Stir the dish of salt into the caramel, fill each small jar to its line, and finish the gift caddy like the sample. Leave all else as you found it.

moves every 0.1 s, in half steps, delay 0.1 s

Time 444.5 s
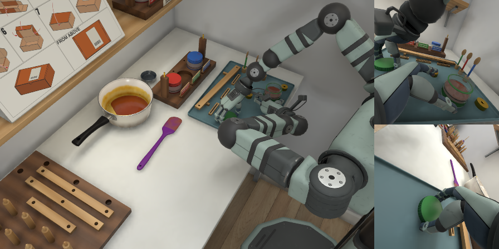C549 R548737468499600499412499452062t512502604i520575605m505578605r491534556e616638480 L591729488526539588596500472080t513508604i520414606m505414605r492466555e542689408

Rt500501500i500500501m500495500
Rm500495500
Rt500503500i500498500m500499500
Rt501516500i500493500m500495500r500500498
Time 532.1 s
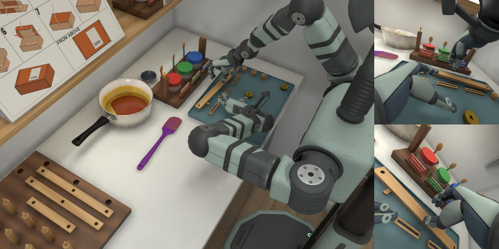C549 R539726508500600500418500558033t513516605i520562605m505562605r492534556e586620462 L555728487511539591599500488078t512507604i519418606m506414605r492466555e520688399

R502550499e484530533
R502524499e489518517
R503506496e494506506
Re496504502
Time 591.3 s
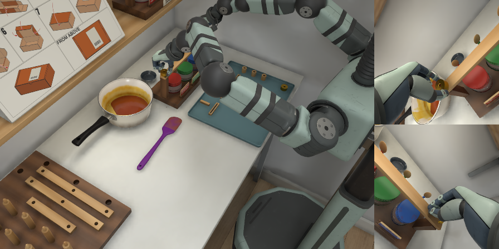C549 R519705545499600501414499552000t513537604i520541605m506540604r492536547e603638500 L488704493499600500586500448012t512479605i513445606m506463559r492465552e527646417

Lt496487498i504510497
Lt496486498i505511497
Lt496485498i504512497
Lt497485498i503512497
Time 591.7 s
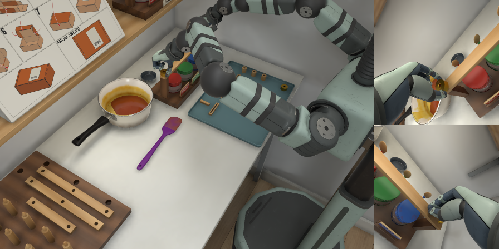C549 R519705545499600501414499552000t513537604i520541605m506540604r492536547e603638500 L488704493499600500586500448011t507478605i518446606m506463559r492465552e527646417

Lt499485498i501513497
Lt501485498
Lt496498500i504501500
Lt495500499i505498500
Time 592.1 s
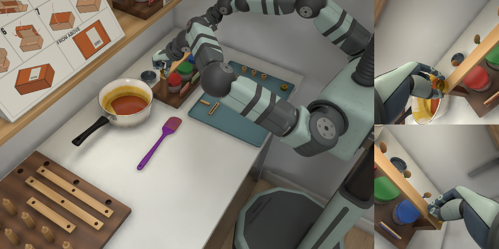C549 R519705545499600501414499552000t513537604i520541605m506540604r492536547e603638500 L488704493499600500586500448006t501474605i524449606m506463559r492465552e527646417

Lt496502500i503497500
Lt502505500i497494500
L503500501t510508500i490492499
Lt515507500i485493500
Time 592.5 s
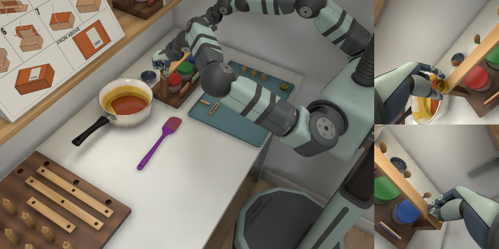C549 R519705545499600501414499552000t513537604i520541605m506540604r492536547e603638500 L488704493499600500586500448010t498477605i526445606m506463559r492465552e527646417

Lt514504500i488497500
Lt509498499i494503500
Lt504491499i499510499
Lt501487498i501513498
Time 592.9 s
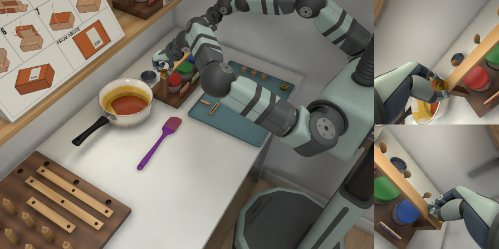C549 R519705545499600501414499552000t513537604i520541605m506540604r492536547e603638500 L488704493499600500586500448016t513481605i513442606m506463559r492465552e527646417

Lt498488498i501511498
Li502510497
Lt497489497i503510497
Lt497488498i504510497
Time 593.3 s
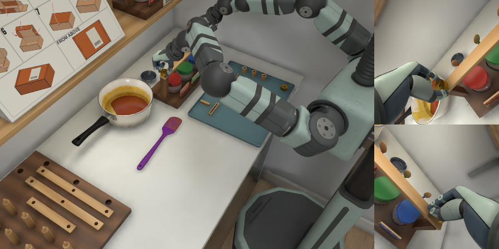C549 R519705545499600501414499552000t513537604i520541605m506540604r492536547e603638500 L488704493499600500586500448012t512479605i513445606m506463559r492465552e527646417

Lt496487498i505511497
Lt496486498
Lt496485498i503512497
Lt498485498i502513497
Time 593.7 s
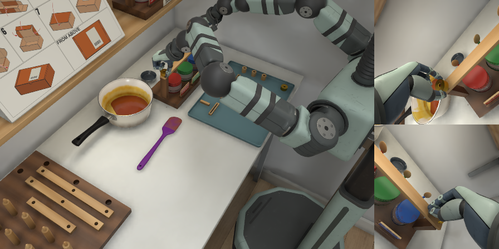C549 R519705545499600501414499552000t513537604i520541605m506540604r492536547e603638500 L488704493500600500586500448010t506477605i519446606m506463559r492465552e527646417

Lt500485498
Lt496497500i503502500
Lt495500500i504499500
Lt496501499i504498499
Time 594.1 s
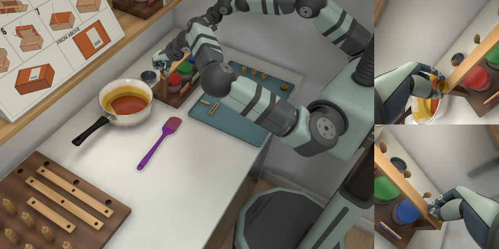C549 R519705545499600501414499552000t513537604i520541605m506540604r492536547e603638500 L488704493499600500586500448006t499474605i525449606m506463559r492465552e527646417

Lt500503500i500496500
Lt507507500i493493500
Lt514508500i487492500
Lt515506500i486494500
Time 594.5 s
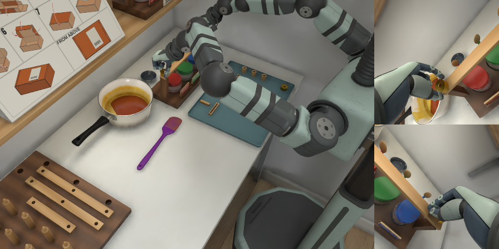C549 R519705545499600501414499552000t513537604i520541605m506540604r492536547e603638500 L488704493499600500586500448012t501478605i523444606m506463559r492465552e527646417

Lt511501500i491500500
Lt505494499i497507499
Lt502488498i501513498
Lt498488498i502512498
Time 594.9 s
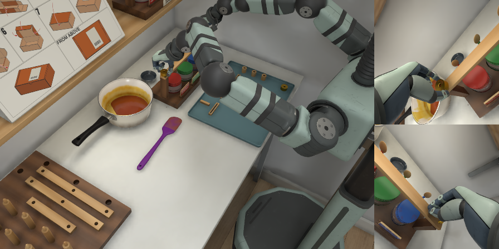C549 R519705545499600501414499552000t513537604i520541605m506540604r492536547e603638500 L488704493499600500586500448016t513481605i512442605m506463559r492465552e527646417

Lt498489498i501510498
Lt498489498i502510498
Lt497488498i503510497
Lt496487498i504511497
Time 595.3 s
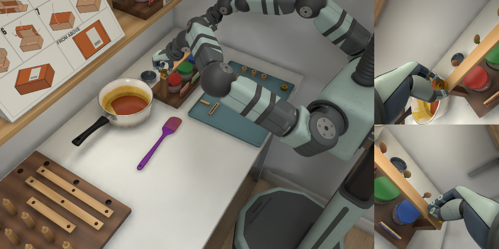C549 R519705545499600501414499552000t513537604i520541605m506540604r492536547e603638500 L488704493499600500586500448012t512479605i513445606m506463559r492465552e527646417

Lt495486498i504511497
Lt496485498i504512497
Lt498485498i503512497
Lt499485498i501513497
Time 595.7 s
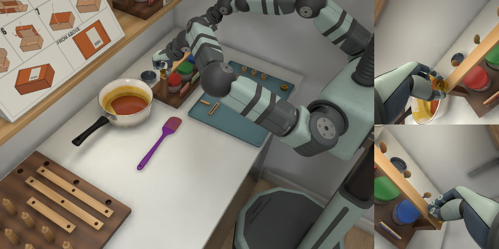C549 R519705545499600501414499552000t513537604i520541605m506540604r492536547e603638500 L488704493499600500586500448009t504477605i521447606m506463559r492465552e527646417

Lt495496500i503503500
Lt495498499i504501499
Lt495500499i504498499
Lt498502500i502497500
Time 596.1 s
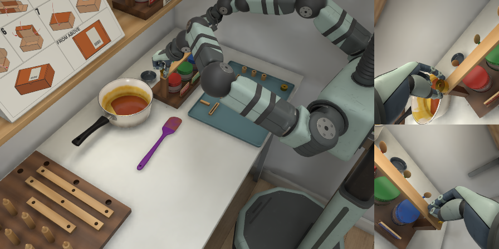C549 R519705545499600501414499552000t513537604i520541605m506540604r492536547e603638500 L488704493499600500586500448005t498474605i526449605m506463559r492465552e527646417

Lt504506500i496493500
Lt512508500i489492500
Lt516507500i485494500
Lt513503500i489498500
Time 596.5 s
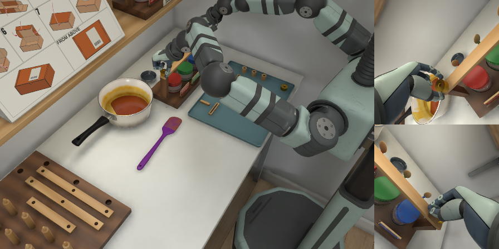C549 R519705545499600501414499552000t513537604i520541605m506540604r492536547e603638500 L488704493499600500586500448015t503480605i520441605m506463559r492465552e527646417

Lt508496499i495504499
Lt503490499i500511499
Lt501487498i501513498
Lt498489498
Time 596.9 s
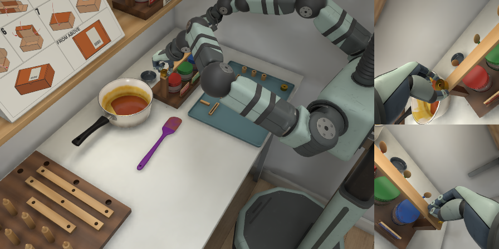C549 R519705545499600501414499552000t513537604i520541605m506540604r492536547e603638500 L488704493499600500586500448013t513479605i513444605m506463559r492465552e527646417

Lt497489498i501510498
Li503510497
Lt496488498i504510497
Lt496487498i505511497
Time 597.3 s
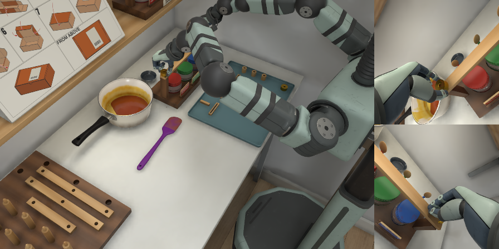C549 R519705545499600501414499552000t513537604i520541605m506540604r492536547e603638500 L488704493499600500586500448012t511479605i514445606m506463559r492465552e527646417

Lt496485498i505511497
Lt497485498i504512497
Lt498485498i502513497
Lt500485498
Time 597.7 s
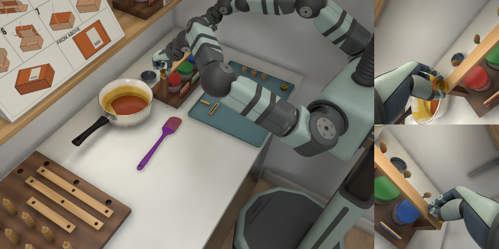C549 R519705545499600501414499552000t513537604i520541605m506540604r492536547e603638500 L488704493500600500586500448008t503476605i522448605m506463559r492465552e527646417

Lt496497500i503502500
Lt495500499i504499500
Lt496501500i504497500
Lt501504500i499494500
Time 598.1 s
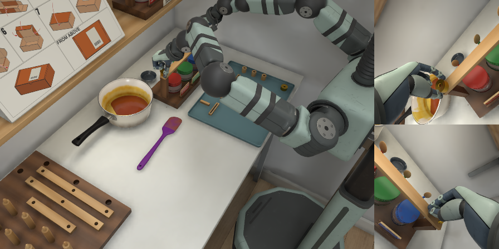C549 R519705545499600501414499552000t513537604i520541605m506540604r492536547e603638500 L488704493499600500586500448005t498474605i526449606m506463559r492465552e527646417

Lt509507500i492492500
Lt515508500i486493500
Lt515506500i487495500
Lt509499499i492502499
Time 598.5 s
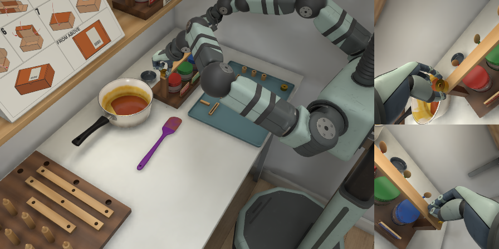C549 R519705545499600501414499552000t513537604i520541605m506540604r492536547e603638500 L488704493499600500586500448017t507481605i518440606m506463559r492465552e527646417

Lt504492499i498508499
Lt501487498i501513498
Lt498488498i501512498
hold
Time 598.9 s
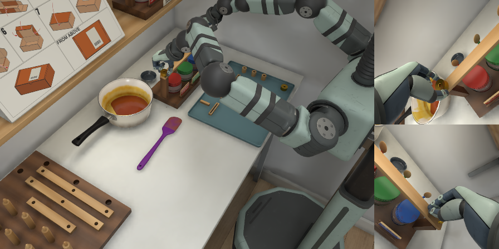C549 R519705545499600501414499552000t513537604i520541605m506540604r492536547e603638500 L488704493500600500586500448013t513479605i513444605m506463559r492465552e527646417

Lt497489497i502510497
Lt497488498i504510497
Lt496487498i505511497
Lt496486498i505511497
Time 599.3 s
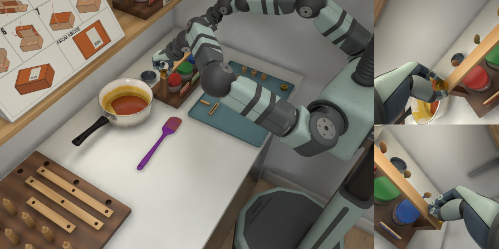C549 R519705545499600501414499552000t513537604i520541605m506540604r492536547e603638500 L488704493499600500586500448012t510479605i515445605m506463559r492465552e527646417

Lt497485498i504512497
Lt498485498i502513497
Lt500485498
Lt496496500i503502500
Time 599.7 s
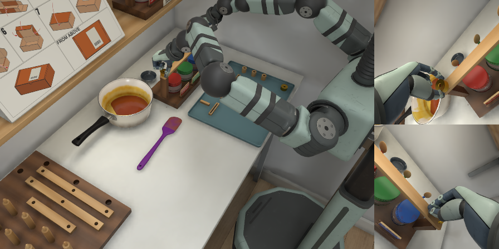C549 R519705545499600501414499552000t513537604i520541605m506540604r492536547e603638500 L488704493499600500586500448007t502475605i523448606m506463559r492465552e527646417

Lt495499500i504500500
Lt495501499i504498500
Lt499503500i501496500
Lt506506500i495493500
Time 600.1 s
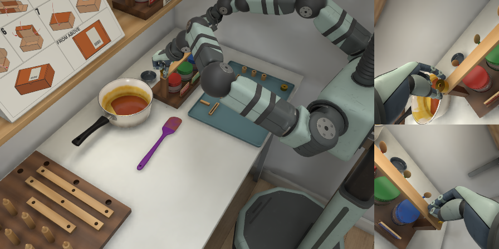C549 R519705545499600501414499552000t513537604i520541605m506540604r492536547e603638500 L488704493499600500586500448006t496475605i528448606m506463559r492465552e527646417

Lt513508500i488492499
Lt516506500i486494500
Lt512502500i490499500
L503500501t506495499i495506499
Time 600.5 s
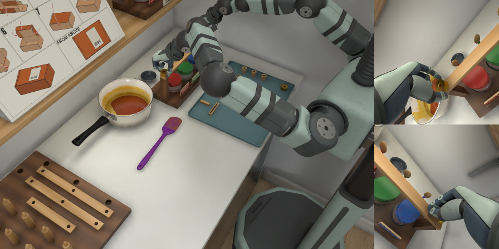C549 R519705545499600501414499552000t513537604i520541605m506540604r492536547e603638500 L488704493499600500586500448018t510482605i515440606m506463559r492465552e527646417

Lt502489498i500512498
Lt500487498i501513498
Lt498489498
Lt497489498i502510498
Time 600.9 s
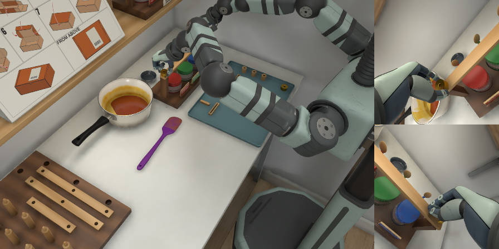C549 R519705545499600501414499552000t513537604i520541605m506540604r492536547e603638500 L488704493499600500586500448012t513479605i513445605m506463559r492465552e527646417

Lt497488498i503510497
Lt496487498i504511497
Lt496486498i505511497
Lt496485498i505512497
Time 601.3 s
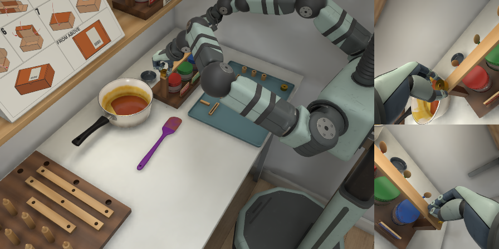C549 R519705545499600501414499552000t513537604i520541605m506540604r492536547e603638500 L488704493499600500586500448012t510479605i515445606m506463559r492465552e527646417

Lt497485498
Lt499485498i501513497
Lt501486498
Lt496498499i504501499
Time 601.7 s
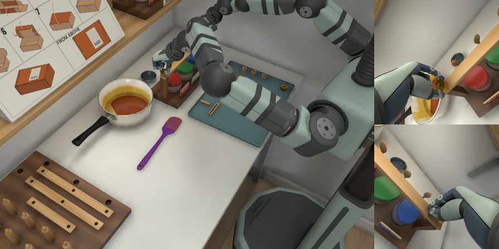C549 R519705545499600501414499552000t513537604i520541605m506540604r492536547e603638500 L488704493499600500586500448006t501475605i524449606m506463559r492465552e527646417

Lt495500499i505498499
Lt496502500i503497500
Lt502505500i497494500
Lt510508500i490492500
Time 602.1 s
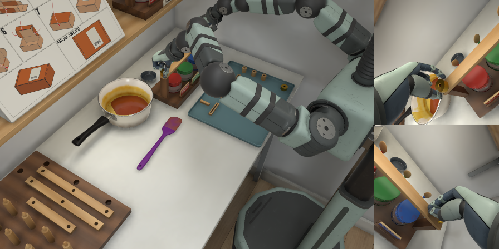C549 R519705545499600501414499552000t513537604i520541605m506540604r492536547e603638500 L488704493499600500586500448008t496475605i528447605m506463559r492465552e527646417

Lt515507500i485493500
Lt514504500i488497500
Lt509498500i494503500
Lt504491499i499510499
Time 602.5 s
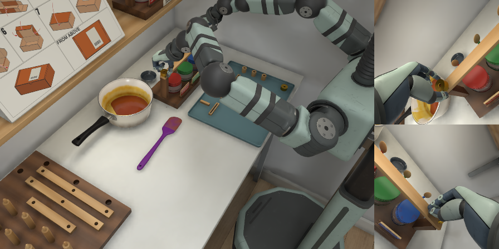C549 R519705545499600501414499552000t513537604i520541605m506540604r492536547e603638500 L488704493499600500586500448018t512482605i513440605m506463559r492465552e527646417

Lt501487498i501513498
Lt498488498i501511498
hold
Lt497489497i503510497
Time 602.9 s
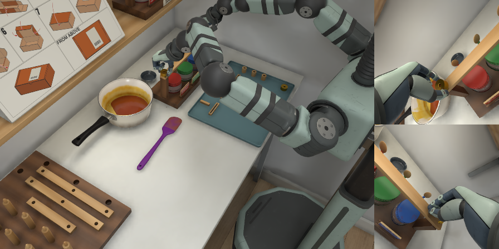C549 R519705545499600501414499552000t513537604i520541605m506540604r492536547e603638500 L488704493499600500586500448012t512479605i513445606m506463559r492465552e527646417

Lt497488497i504511497
Lt496487498i505511497
Lt496486498i505512497
Lt496485498
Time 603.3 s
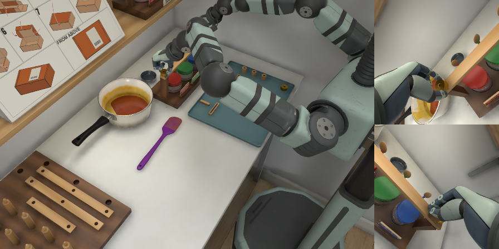C549 R519705545499600501414499552000t513537604i520541605m506540604r492536547e603638500 L488704493499600500586500448011t508478605i518446606m506463559r492465552e527646417

Lt498485498i502513497
Lt500485498
Lt496497500i503502500
Lt495500500i504499500
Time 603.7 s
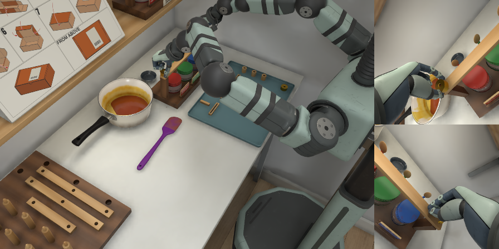C549 R519705545499600501414499552000t513537604i520541605m506540604r492536547e603638500 L488704493499600500586500448006t501475605i524449606m506463559r492465552e527646417

Lt496501499i504498499
Lt500503500i500495500
Lt507507500i493493500
Lt514508500i487492500
